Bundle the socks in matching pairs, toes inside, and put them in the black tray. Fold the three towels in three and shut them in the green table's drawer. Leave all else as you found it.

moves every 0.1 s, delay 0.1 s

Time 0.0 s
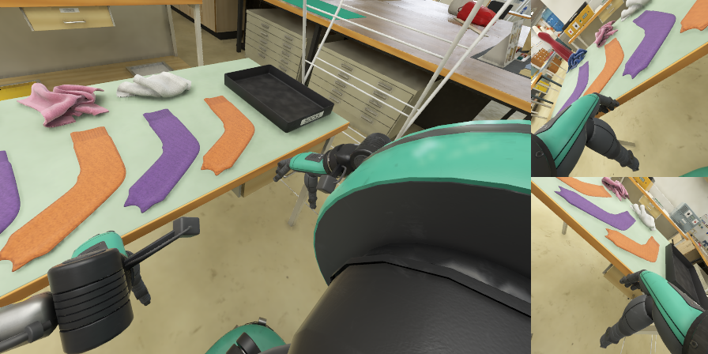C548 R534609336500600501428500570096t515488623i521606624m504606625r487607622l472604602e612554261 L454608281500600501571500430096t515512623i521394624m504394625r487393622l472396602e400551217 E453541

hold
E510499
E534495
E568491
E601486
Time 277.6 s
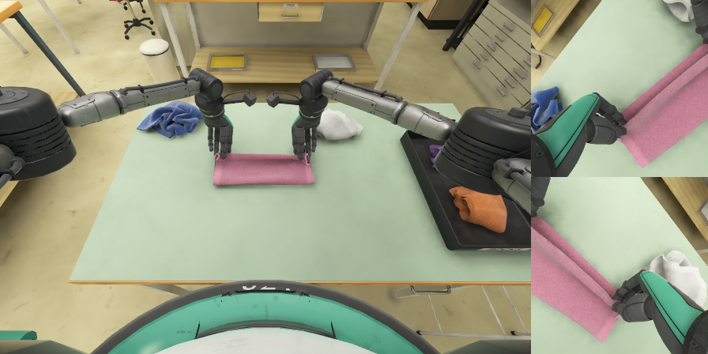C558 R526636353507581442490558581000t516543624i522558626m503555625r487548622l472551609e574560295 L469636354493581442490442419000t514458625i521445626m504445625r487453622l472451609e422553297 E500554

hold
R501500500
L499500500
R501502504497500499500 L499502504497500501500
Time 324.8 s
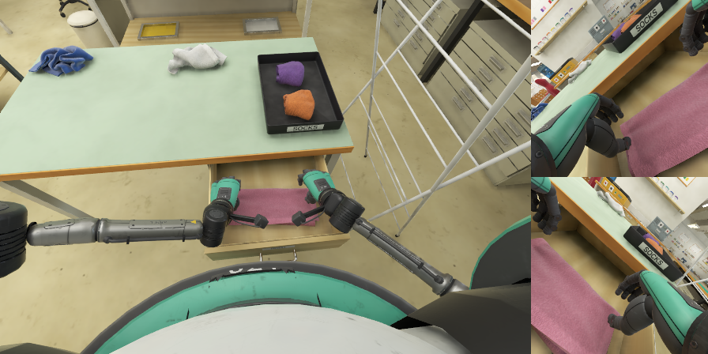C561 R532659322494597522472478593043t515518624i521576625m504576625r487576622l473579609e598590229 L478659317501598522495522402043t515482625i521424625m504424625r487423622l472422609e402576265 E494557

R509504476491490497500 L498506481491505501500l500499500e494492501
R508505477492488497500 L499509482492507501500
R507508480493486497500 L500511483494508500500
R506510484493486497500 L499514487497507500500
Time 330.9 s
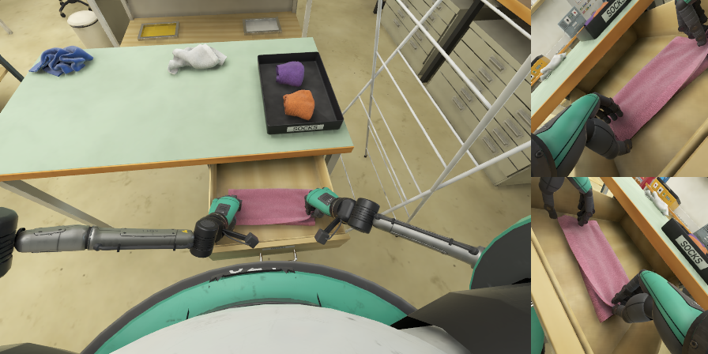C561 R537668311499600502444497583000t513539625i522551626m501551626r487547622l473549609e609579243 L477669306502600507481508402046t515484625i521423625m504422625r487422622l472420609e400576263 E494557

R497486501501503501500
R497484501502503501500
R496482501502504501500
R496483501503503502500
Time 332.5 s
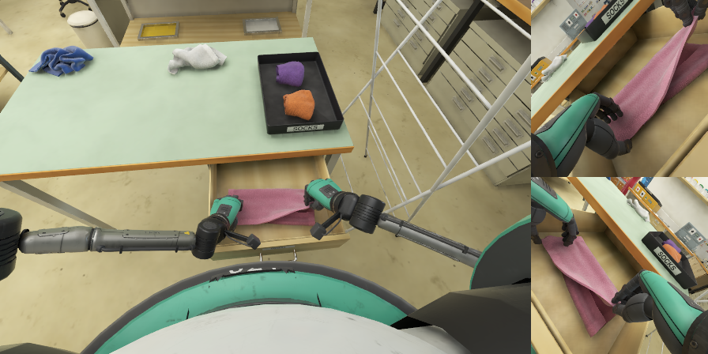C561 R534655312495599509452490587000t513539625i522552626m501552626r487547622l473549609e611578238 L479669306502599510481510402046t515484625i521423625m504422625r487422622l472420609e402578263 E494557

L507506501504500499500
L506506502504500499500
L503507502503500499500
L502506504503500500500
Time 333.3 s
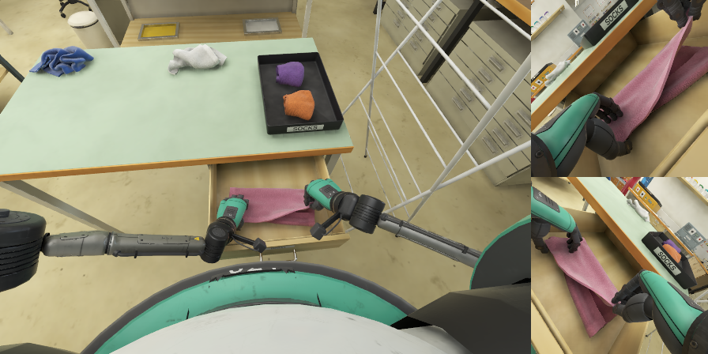C561 R534655312495599509452490587000t513539625i522552626m501551626r487547622l473549609e611578239 L482673310504598517481518403048t515486625i521423625m504422625r487422622l472420609e406581264 E494557

L499497509497500501500
L499494508494500501500t500498500i500499501
L500491508492500501500t500499500
L500491506491500502500
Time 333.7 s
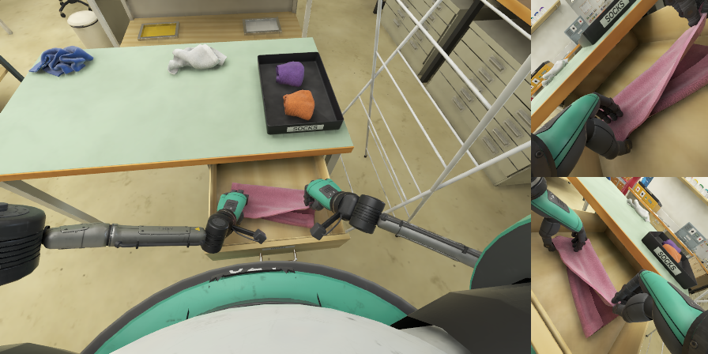C561 R534655312495599509452490587000t513539625i522552626m501551626r487547622l473549609e611578238 L482671313503599512481512403046t515484625i521422626m504422625r487422622l472420609e406578267 E494557

L500493504
Li500501499
L500500500499500500500
hold
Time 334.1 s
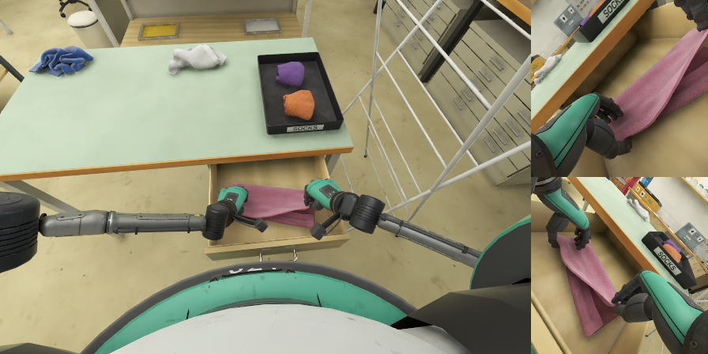C561 R534655312495599509452490587000t513539625i522552626m501551626r487547622l473549609e611578238 L482669314501600505480505402046t515483625i521423625m504422625r487422622l472420609e406576268 E494557

hold
hold
hold
L500500499499500500500t500497500i500502500m500502500r500503500l500503500
L500499498498500500500t500495500i500504500m500505500r500505500l500505500
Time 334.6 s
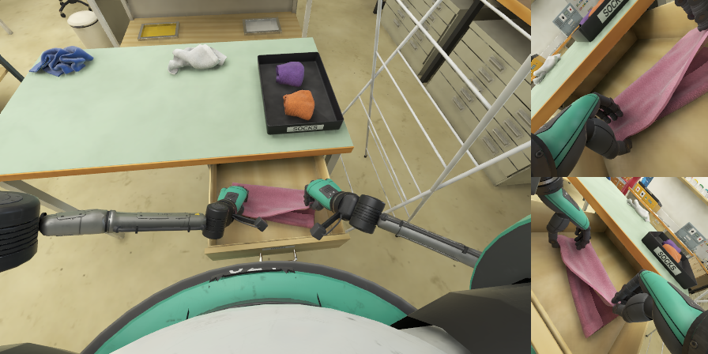C561 R534655312495599509452490587000t513539625i522552626m501551626r487547622l473549609e611578238 L482669314501600504480504402045t515483625i521423625m504423625r487422622l472421609e406576269 E494557

L500499498t500495500i500504500r500505500l500505500
L500500498t500495500i500504500m500505500r500505500l500505500
L499500498t500495499i500504500m500505500r500505500l500505500
L499500498t500495499i500504500m500505500r500505500l500505500
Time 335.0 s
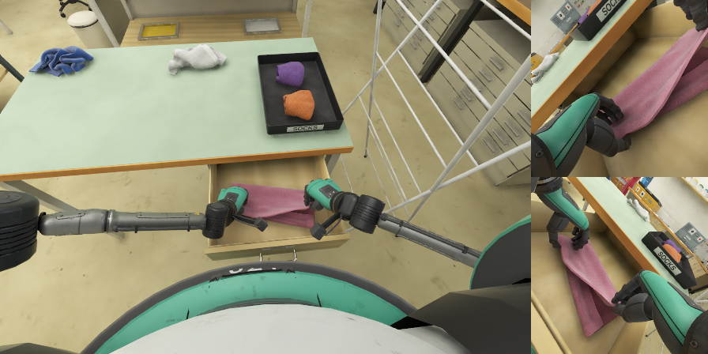C561 R534655312495599509452490587000t513539625i522552626m501551626r487547622l473549609e611578238 L482669313501600503480503402033t515477624i521429625m504429625r487429622l472428609e406576269 E494557

L499500498t500496500i500504500m500505500r500505500l500505500
L500500497i500504500m500505500r500505500l500505500e500498502
Lt500497500i500504500m500505500r500505500l500505500
L500499498t500496500i500504500m500505500r500505500l500505500
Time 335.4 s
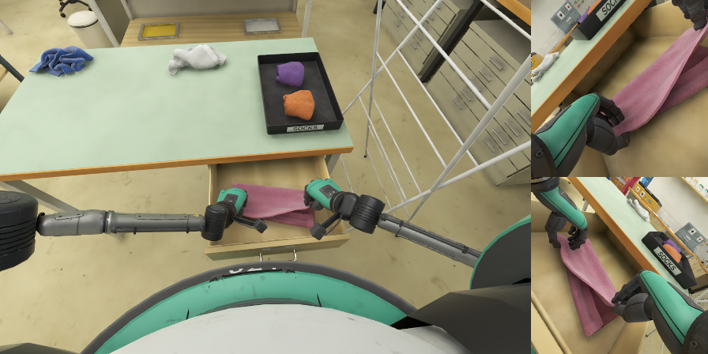C561 R534655312495599509452490587000t513539625i522552626m501551626r487547622l473549609e611578238 L482669313501600503480503402023t516473624i521434625m504435625r487436622l472434609e406576269 E494557

Lt499496500i500504500m500505500r500505500l500505500
L499500497t499496500i500504500m500505500r500505500l500505500
Lt500496500i500504500m500505500r500505500l500505500
L499500497t500496500i500504500m500505500r500505500l500505500
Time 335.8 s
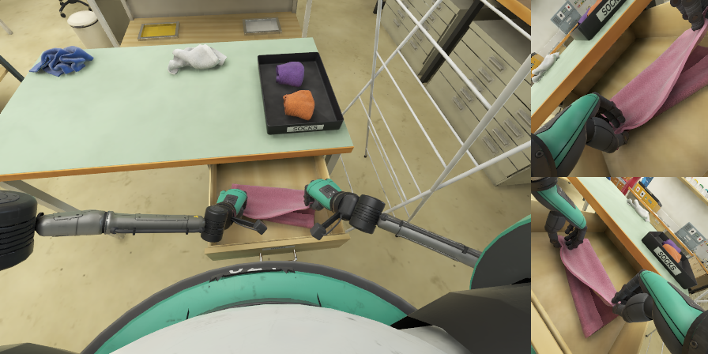C561 R534655312495599509452490587000t513539625i522552626m501551626r487547622l473549609e611578238 L481669312501600503480503402013t515468624i521439625m504441625r487442622l472440609e405576269 E494557

Lt500495500i500504500m500505500r500505500l501505500
L500500498t500495500i500504500m500506500r500505500l501505500
Lt500495500i500505500m500506500r500506500l500505500
L500500499t500494500i500505500m500507499r500506500l500505500
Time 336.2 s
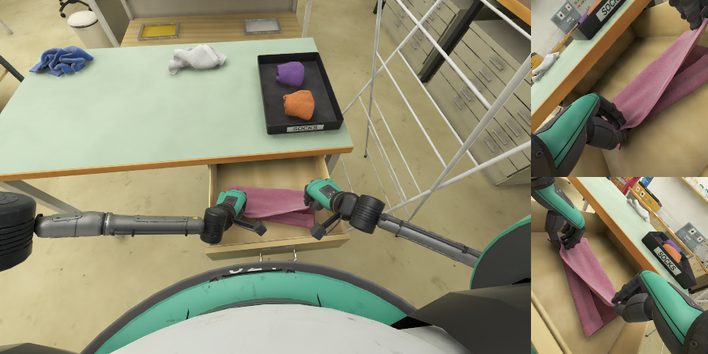C561 R534655312495599509452490587000t513539625i522552626m501551626r487547622l473549609e611578238 L481669311501600503480503402005t515464625i521443626m504446626r487448622l472447609e405576268 E494557

Lt500493500i500505500m500507499r500505500l500505500
Lt500494499i500506499
Lt500496498i500507498
Lt500496498i500508498
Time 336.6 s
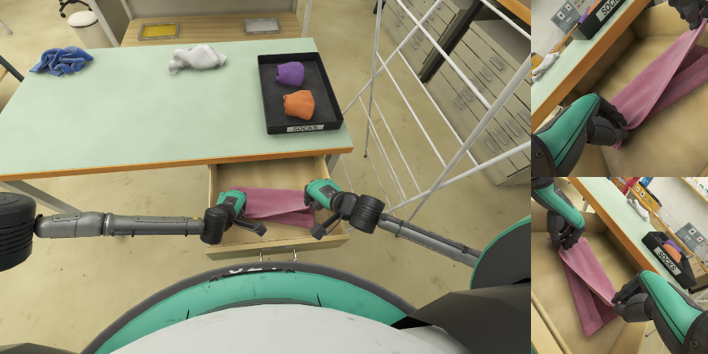C561 R534655312495599509452490587000t513539625i522552626m501551626r487547622l473549609e611578238 L481669311501600503480503402003t515465626i521446626m503449627r487453622l472451609e405576268 E494557

hold
Lt500493498i500505499
Lt502478493i499508496m501507496
Lt504464484i498516492m501511493
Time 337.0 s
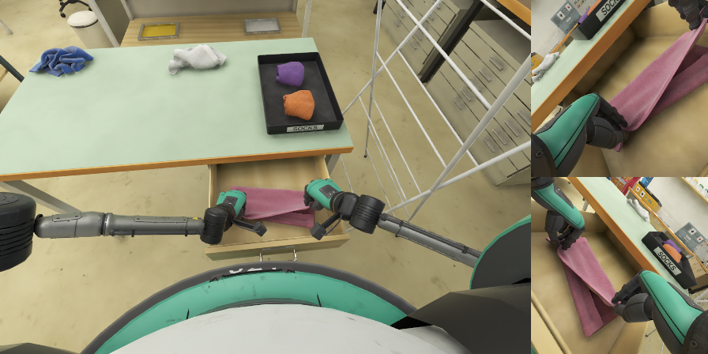C561 R534655312495599509452490587000t513539625i522552626m501551626r487547622l473549609e611578238 L481669311501600503480503402002t515466626i522449626m504450627r487453622l472452609e405576268 E494557

Lt506454476i497521489m502514492
hold
hold
Li498524488
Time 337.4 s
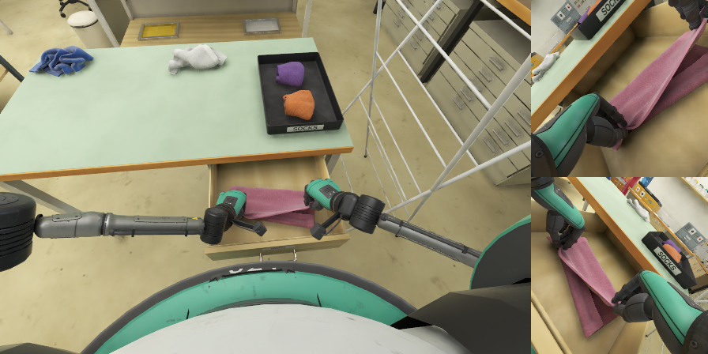C561 R534655312495599509452490587000t513539625i522552626m501551626r487547622l473549609e611578238 L481669311501600503480503402000t516463625i521447626m503452626r487453622l472452609e405576268 E494557

L500498500t505457476
L500495500
L499490500
L498486500i498525488
L498484499
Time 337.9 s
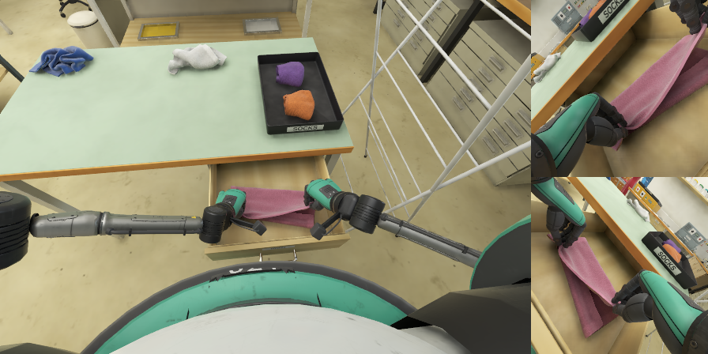C561 R534655312495599509452490587000t513539625i522552626m501552626r487547622l473549609e611578238 L481666311501600503480503402000t515462625i521447626m503452626r487453622l472452609e403574268 E494557

L497482498502500500500
L497481497503500500500
L496482496503500500500e490492497
L496485495503500499500e491493497
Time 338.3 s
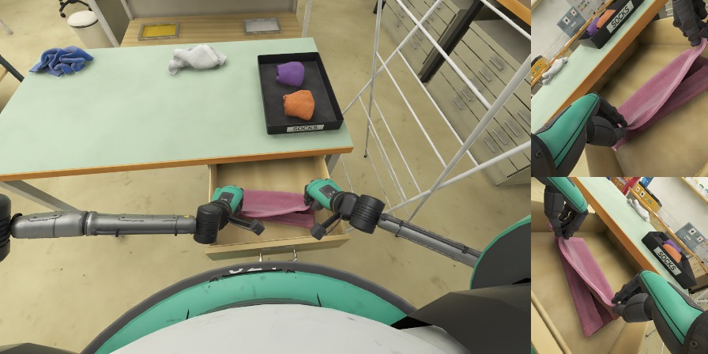C561 R534655312495599509452490587000t513539625i522552626m501552626r487547622l473549609e611578238 L480658310501600506480506402000t515462625i521447626m503452626r487453622l472452609e399571267 E494557

L496489495503500499500
L497493495
L498496497501500500500
hold
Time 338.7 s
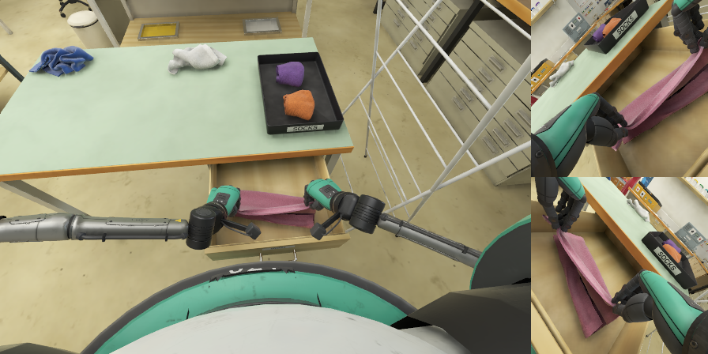C561 R534655312495599509452490587000t513539625i522552626m501552626r487547622l473549609e611578238 L478655308502600509481510402000t515462625i521447626m503452626r487453622l472452609e397570265 E494557

hold
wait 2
R500491502 L500491502
R500480505501501500500 L499481505501500500500
R500471509502501501500 L498471508502500500500
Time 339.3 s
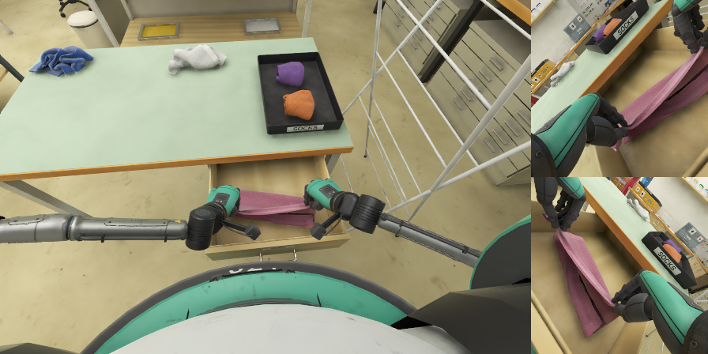C561 R534652313495599509452490587000t513539625i522552626m501552626r487547622l473549609e612576239 L478652309502599510481510402000t515462625i521447626m503452626r487453622l472452609e396569265 E494557

R499466510501502501500 L497465509502500500500e490483503
R498460512501502501500 L497460511502500500500e489480504
R498457513502502501500 L496457512502500499500e489479502
R497455514503502501500 L496455512502500499500e488479500
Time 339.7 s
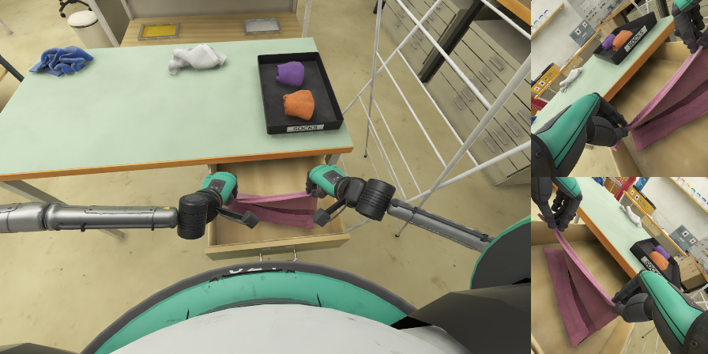C561 R533637317494599512455487588000t513539625i522552626m501552626r487547622l473549609e615571243 L477637313503599513481513403000t515462625i521447626m503452626r487453622l472452609e391561266 E494557

R496455514503503501500 L495454513503500500500e489478500
R495455514502502501500 L493455513503500500500
R494456514502502501500 L492455514503500499500
R492456515503501501500 L490456514503500499500
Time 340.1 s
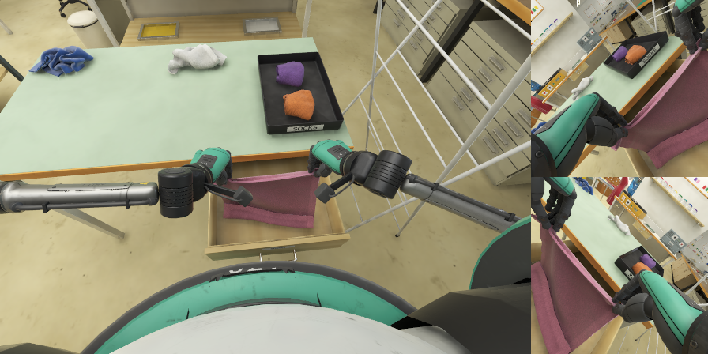C561 R531619323493599515458483589000t513539625i522552626m501552626r487547622l473549609e616569247 L475619318503598517481517403000t515462625i521447626m503452626r487453622l472452609e387553265 E494557

R489456515503501501500 L489456514503500500500
R488456515503502501500 L488457514503500500500e489476494
R488457514503502502500 L487457514503500499500
R489457514503502502500e489504524 L488456514503500499500
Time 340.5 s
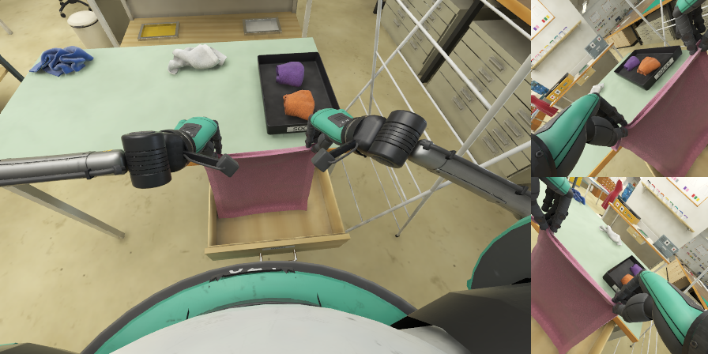C561 R527601330491598520460478589000t513540625i522552626m501552626r487547622l473549609e613571255 L470601324504598521481522404000t515462625i521447626m503452626r487453622l472452609e382543262 E494557

R489456514503501501500 L488456513503500499500
R489456514503501501500 L488456513503500500500
R489456513504500501500 L488456513504500500500
R489456513504500502500 L488456513504500499500
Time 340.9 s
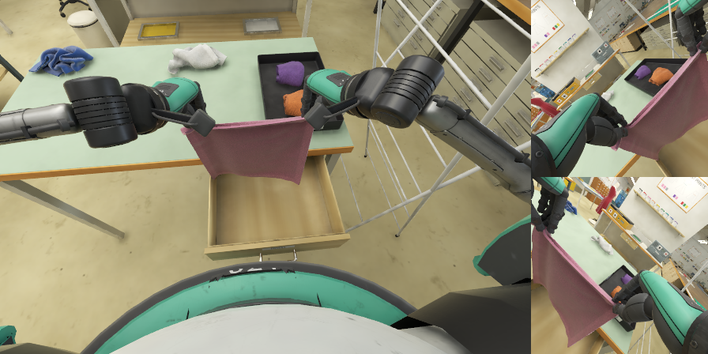C561 R522582335490597524462474589000t513540625i522552626m501552626r487547622l473549609e607572266 L465582330505596526481526405000t515462625i521447626m503452626r487453622l472452609e379536259 E494557

R489457513504500502500 L488456512504500499500e495483491
R489460512504500501500 L489459511504500499500e497484493
R490464511503500501500 L490463510503500499500e496488493
R492470508503500501500 L491470508502500499500e497491494
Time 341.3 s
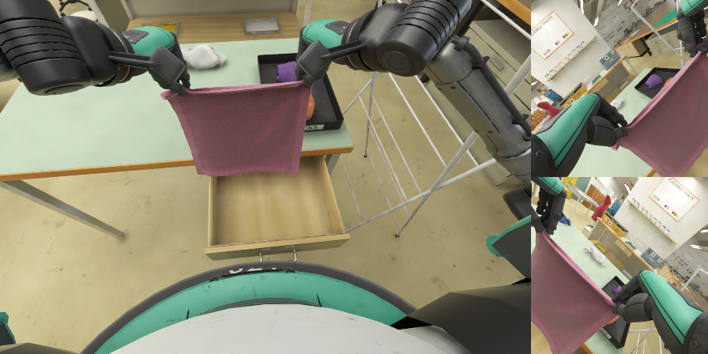C561 R517565341488595529462468587000t513540625i522552626m501552626r487547622l473549609e599571278 L461565335506595531482532407000t515462625i521447626m503452626r487453622l472452609e377530255 E494557

R494476507 L493476506502500500500
R497486504 L496486503
L498495501501500500500
hold
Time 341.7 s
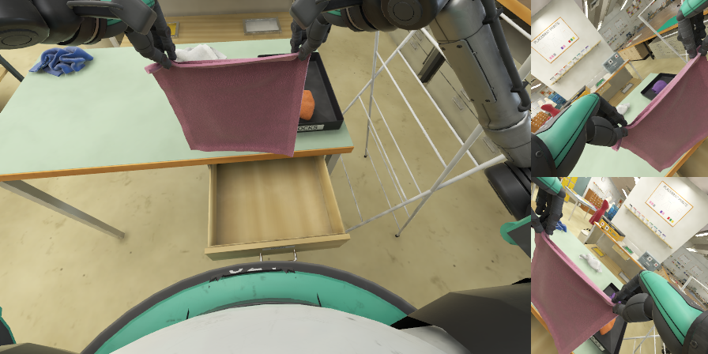C561 R515557343487594531463466586000t513540625i522552626m501552626r487547622l473549609e596569283 L458557337507594533482534408000t515462625i521447626m503452626r487453622l472452609e377528254 E494557

hold
hold
L500500500
hold
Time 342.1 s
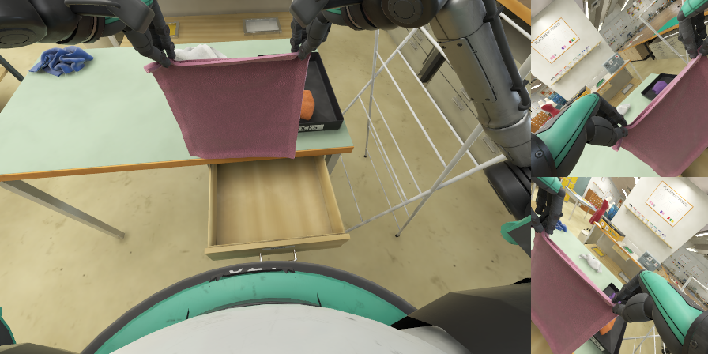C561 R515557343487594531463466586000t513540625i522552626m501552626r487547622l473549609e596569283 L458557337507594534482534408000t515462625i521446626m503452626r487453622l472452609e377529254 E494557

hold
hold
hold
hold
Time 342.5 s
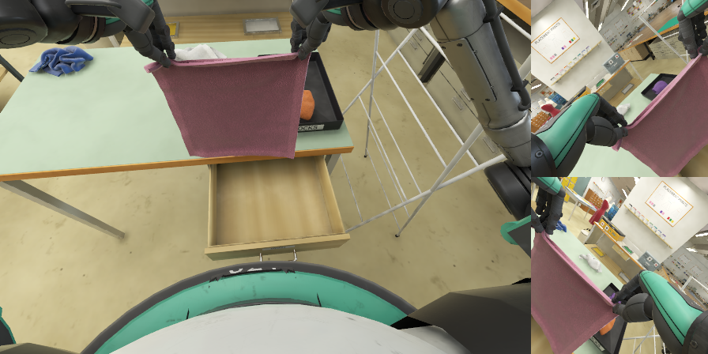C561 R515557343487594531463466586000t513540625i522552626m501552626r487547622l473549609e596569283 L458557337507594534482534408000t515462625i521447626m503452626r487453622l472452609e377529254 E494557

hold
hold
hold
hold
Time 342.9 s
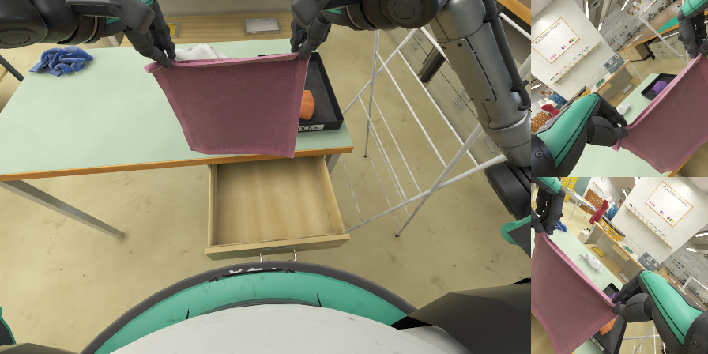C561 R515557343487594531463466586000t513540625i522552626m501552626r487547622l473549609e596569283 L458557337507594534482534408000t515462625i521447626m503452626r487453622l472452609e377529254 E494557

hold
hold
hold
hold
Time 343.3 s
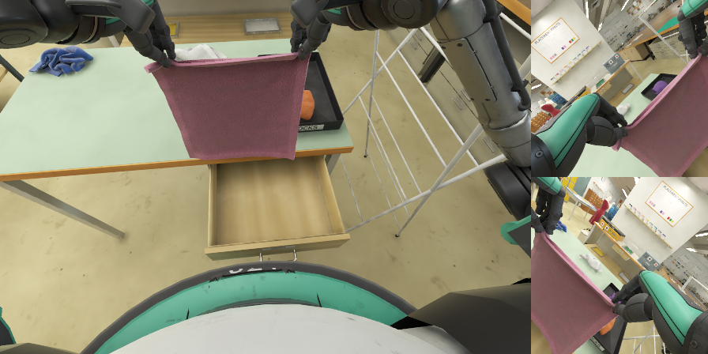C561 R515557343487594531463466586000t513540625i522552626m501552626r487547622l473549609e596569283 L458557337507594534482534408000t515462625i521447626m503452626r487453622l472452609e377529254 E494557

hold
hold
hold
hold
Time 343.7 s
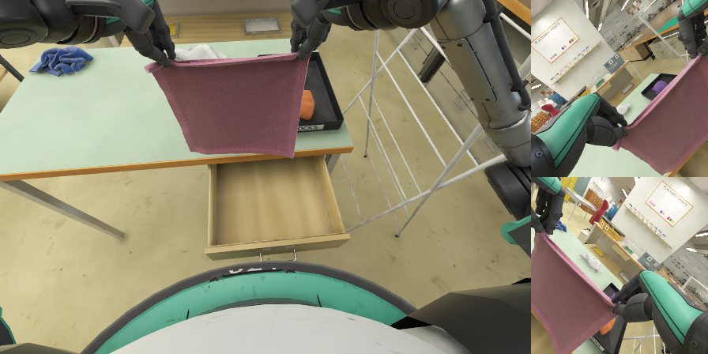C561 R515557343487594531463466586000t513540625i522552626m501552626r487547622l473549609e596569283 L458557337507594534482534408000t515462625i521447626m503452626r487453622l472452609e377529254 E494557

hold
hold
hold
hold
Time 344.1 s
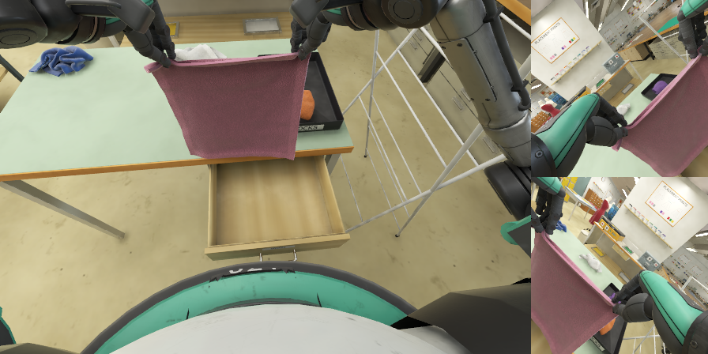C561 R515557343487594531463466586000t513540625i522552626m501552626r487547622l473549609e596569283 L458557337507594534482534408000t515462625i521447626m503452626r487453622l472452609e377529254 E494557

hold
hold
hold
R506503497498500500500 L506503498498500501500
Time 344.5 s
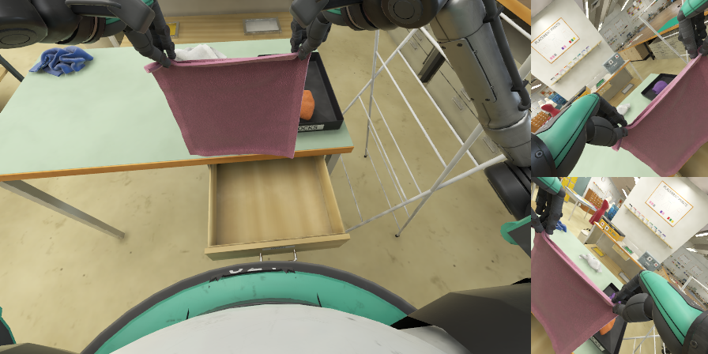C561 R515557343487594531463466586000t513540625i522552626m501552626r487547622l473549609e596569283 L458557337507594534482534408000t515462625i521447626m503452626r487453622l472452609e377529254 E494557

R512507495496499499500 L512507495495500501500
R517510493494499497500 L517511493493500501500
R520513491492498496500 L520513491492500502500
R522516488491498496500 L522517488490500502500
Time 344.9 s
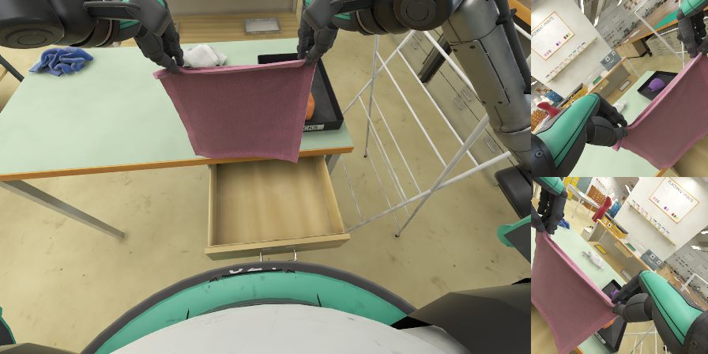C561 R520560341489596525461473588000t513540625i522552626m501552626r487547622l473549609e601568279 L463560335506596527481527406000t515462625i521447626m503452626r487453622l472452609e380528261 E494557

R522519486490498495500 L523519485489500502500
R520521483489498495500 L521520483488500503500
R518522482488498494500 L518521482488500503500
R516522480488499494500 L516521480488501503500e512500516
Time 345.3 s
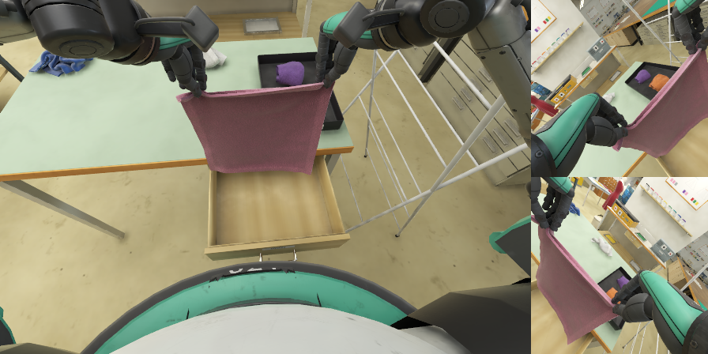C561 R529569334495599511457488589000t513540625i522552626m501552626r487547622l473549609e607567272 L472569328502599511481511402000t515462625i521447626m503452626r487453622l472452609e386529270 E494557

R514521478489500494500 L515521478488500502500e511500514
R512521477489500494500 L513521477488500502500
R511521477489500494500 L511522477488500502500
R509523477489500495500 L509524477487500503500
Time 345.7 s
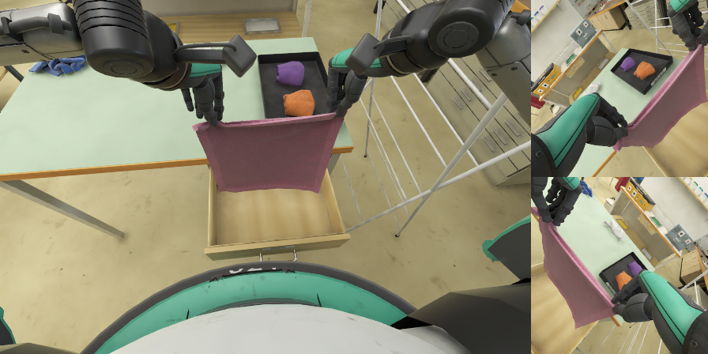C561 R534578324503600495456506590000t513540625i522552626m501552626r487547622l473549609e611565267 L478578319499600494481494402000t516462625i521447626m503452626r487453622l472452609e391530275 E494557

R507525478489500495500 L507525478488500503500
R504527480491500495500 L504527480491500502500
R503529481494501496500 L502529481493500501500
R502530483495501497500 L501530483494500501500e501510501
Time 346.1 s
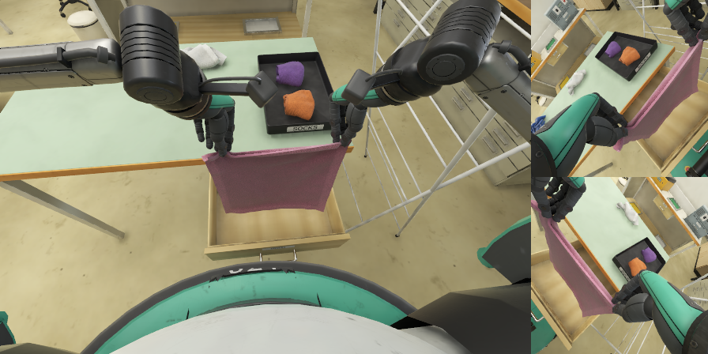C561 R537589315509598481457521588000t513540625i522552626m501552626r487547622l473549609e613566262 L481588309496598480481479404000t516462625i521447626m503452626r487453622l472452609e393535278 E494557

R502531486496500498500 L501531486496501501500
R501532495 L500532495
R500531505 L498531505499500500500
R498527516 L496528516500500500500
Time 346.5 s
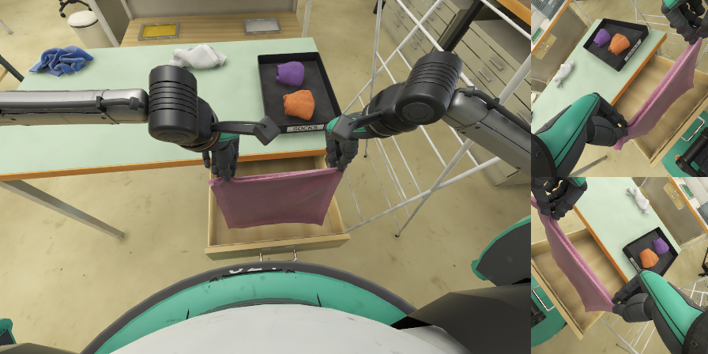C561 R538601311511597477457526587000t513540625i522552626m501552626r487547622l473549609e614567258 L481601305495597475481474405000t516462625i521447626m503452626r487453622l472452609e394540278 E494557

R498524524501500500500 L496524523502500500500
R498523528503500501500 L496523526503500500500
R498524527 L496524526e504507502
R498525526503500501500 L496525526503500499500e504507502
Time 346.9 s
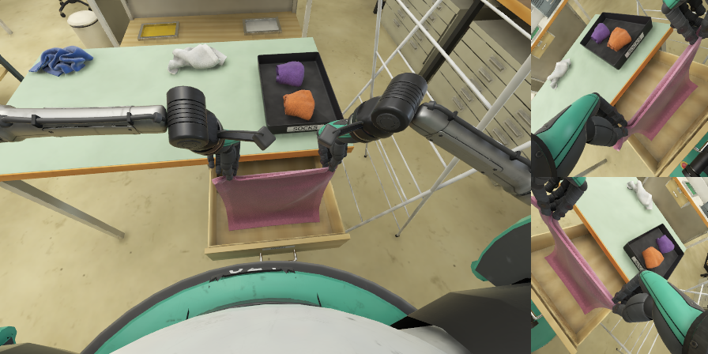C561 R537612320510597478457524587000t513540625i522552626m501552626r487547622l473549609e610573260 L481612314495597476481476405000t516462625i521447626m503452626r487453622l472452609e397544279 E494557

R498524525 L495524525
R498523523503500501500 L495523524503500500500
R498520522 L496520522
R499517519 L496517518502500500500
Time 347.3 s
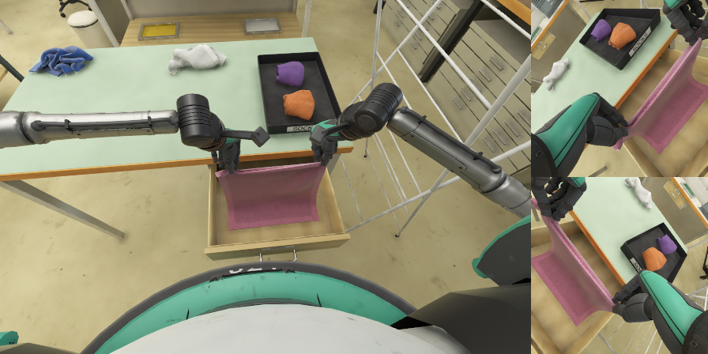C561 R536622330509598480457522587000t513540625i522552626m501552626r487547622l473549609e605577262 L479621324496598479481478404000t516462625i521447626m503452626r487453622l472452609e399548281 E494557

R499512515502501500500 L497513514
R499507509 L497507508502500500500
R500503503
hold
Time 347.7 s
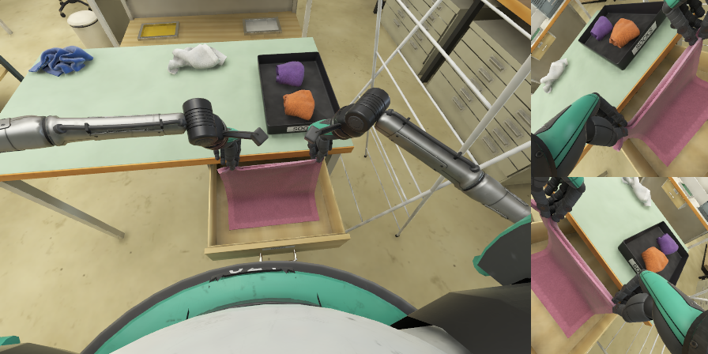C561 R535626334508598481457520588000t513540625i522551626m501552626r487547622l473549609e603579263 L479626329496598480481480404000t516462625i521447626m503452626r487453622l472452609e400549281 E494557

hold
hold
hold
hold
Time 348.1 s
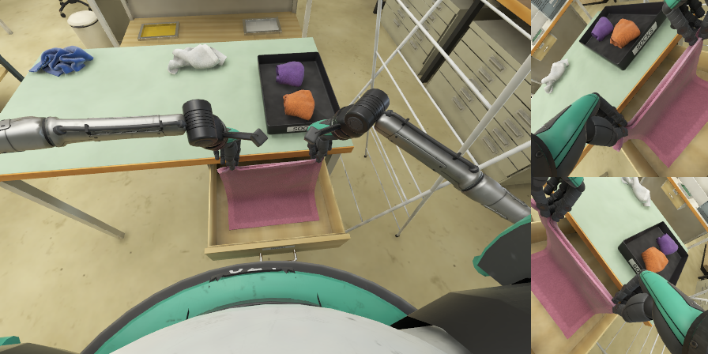C561 R535626335508598482457520588000t513540625i522551626m501552626r487547622l473549609e603579263 L479626329496598480481480404000t516462625i521447626m503452626r487453622l472452609e400549281 E494557

hold
hold
hold
hold
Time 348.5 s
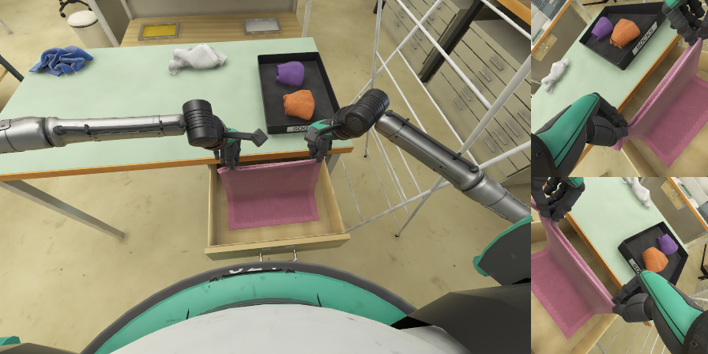C561 R535626335508598482457520588000t513540625i522551626m501552626r487547622l473549609e603579263 L479626329496598480481480404000t516462625i521447626m503452626r487453622l472452609e400549281 E494557

hold
hold
hold
hold
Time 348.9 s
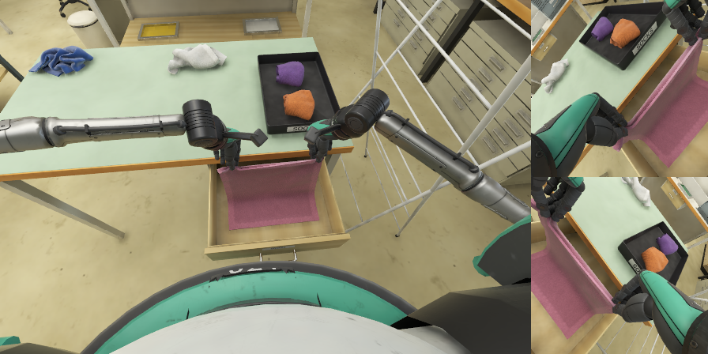C561 R535626335508598482457520588000t513540625i522551626m501552626r487547622l473549609e603579263 L479626329496598480481480404000t516462625i521447626m503452626r487453622l472452609e400549281 E494557

R501499495 L499500496
R501499490 L500500490
R502500484 L500500484
R503501481501500500500 L500500481
R503507479 L501506479501500500500e495502495
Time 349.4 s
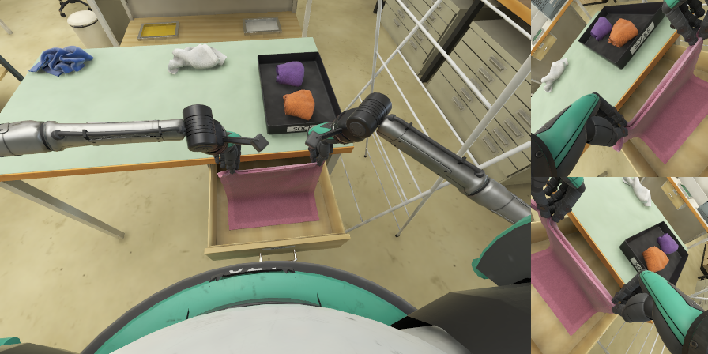C561 R536626330508598482457520588000t513540625i522551626m501552626r487547622l473549609e606577259 L479626324496598480481480404000t516462625i521447626m503452626r487453622l472452609e399550279 E494557

R503513480501500501500 L501513480e496505495
R502518482502500501500 L500518481502500500500e498509495
R502520483 L500520482e498511494
R502519482502500500500 L500520482502500500500e498511494
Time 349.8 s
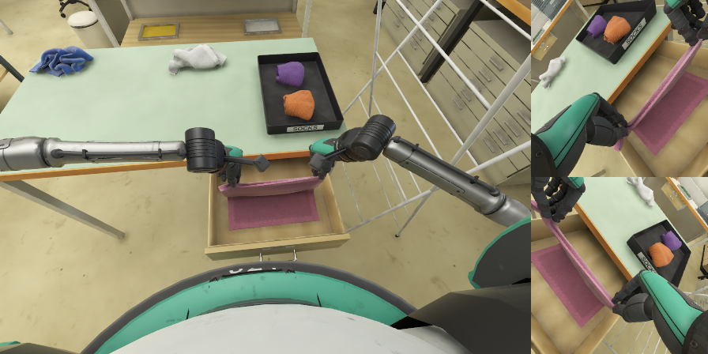C561 R536632322507598484457518589000t513540625i522552626m501552626r487547622l473549609e609576253 L480632316497598483481482403000t516462625i521447626m503452626r487453622l472452609e398553278 E494557

R503518482502500501500 L500519482502500499500
R503519481502500501500 L501519481502501499500
R502519481502500501500 L501518481502501500500
R502517483502500501500 L500517482502500500500
